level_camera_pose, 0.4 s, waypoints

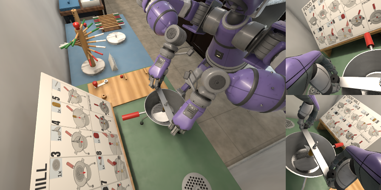R 74 489 395, 1 100 -1, -67 0 -75, 20, tips 15 29 124, 24 63 126, 6 64 126, -10 40 61. L 134 489 188, 1 100 0, 67 -1 75, 21, tips 15 -29 124, 23 -65 125, 6 -65 125, -10 -40 61. Base. Camera 1448, 0 83 56, 100 0 0
R519622349501600499433500425020t500500500i500500500m500500500r500500500 L534622297501600500567499575021t500500500i500500500m500500500r500500500 B500500500

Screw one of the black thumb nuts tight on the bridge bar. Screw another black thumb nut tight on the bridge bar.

R519622349500600500400500497005t501509498i499495499m500494498r500501496 L534622297501600500600499503006t500490498i500505499m500505498r500499497
